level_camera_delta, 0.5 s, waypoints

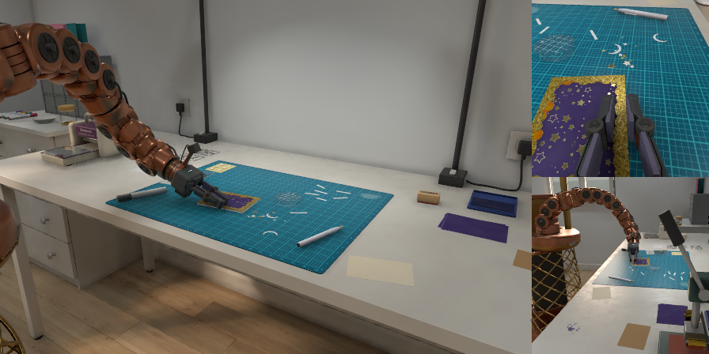R -116 385 948, 83 40 -39, -41 -2 -91, 13. Camera 1157, 0 32 95, 100 0 0

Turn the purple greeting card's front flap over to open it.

R503453516437485501495
